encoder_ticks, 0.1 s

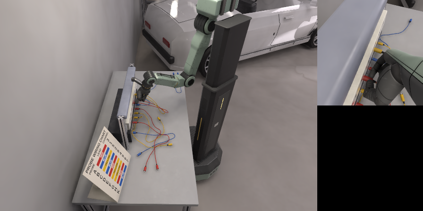R joints -83 10 109 -18 -108 129, 201 501 968, -10 60 -80, 67 -55 -50, 0, tips 23 42 129, 24 67 131, 8 54 76, -14 52 67. Torso joints 750. Base. Camera -769 1047 1977, 58 -45 -68, -62 -78 -1
1099,2162,3294,1838,821,3511,0,23,42,129,24,67,131,8,54,76,-14,52,67,750,0,0,2048

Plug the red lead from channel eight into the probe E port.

1099,2163,3294,1839,818,3511,0,23,43,128,25,65,130,8,54,76,-14,53,67,750,0,0,2048
